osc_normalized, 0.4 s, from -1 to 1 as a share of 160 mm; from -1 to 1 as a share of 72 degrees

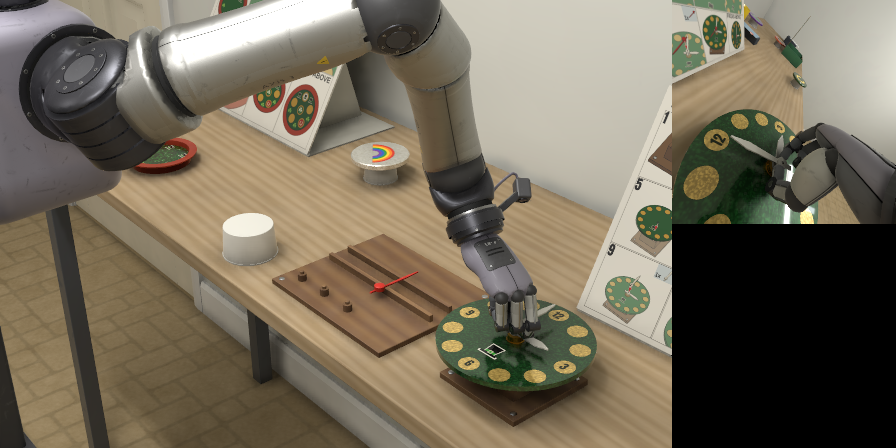R 424 -361 68, 6 -8 -99, -29 -96 6, 3, tips 15 27 89, 16 49 91, 6 37 56, -8 35 50. Base. Camera -325 -1058 747, 52 72 -47, 80 -60 -4

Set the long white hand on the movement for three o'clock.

[0.000, 0.000, 0.000, 0.000, 0.000, 0.000, 0.84, -0.004, -0.026, 0.003, -0.004, 0.032, 0.010, 0.000, 0.000, 0.000, 0.000, 0.000, 0.000, 0.000, 0.000, 0.000]
